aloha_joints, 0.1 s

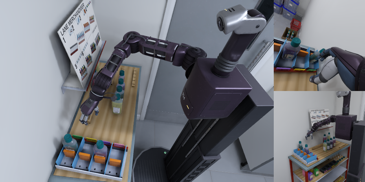R joints 87 36 -105 97 68 -39 26, 539 -41 235, 0 -1 -100, 71 71 -1, 56, tips 12 5 104, 20 74 105, 5 74 105, -8 33 55, -18 33 50. Torso joints 863. Base. Camera 448 432 954, -15 -66 -73, -99 10 12
[1.513, 0.630, -1.834, 1.692, 1.193, -0.687, 0.459, 0.70, 0.012, 0.005, 0.104, 0.020, 0.074, 0.105, 0.005, 0.074, 0.105, -0.008, 0.033, 0.055, -0.018, 0.033, 0.050, 0.863, 0.000, 0.000, 0.000]

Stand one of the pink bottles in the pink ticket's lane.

[1.533, 0.781, -1.864, 1.906, 1.020, -0.739, 0.685, 0.70, 0.012, 0.005, 0.104, 0.020, 0.074, 0.105, 0.005, 0.074, 0.105, -0.008, 0.033, 0.055, -0.017, 0.032, 0.050, 0.858, 0.000, 0.000, 0.000]
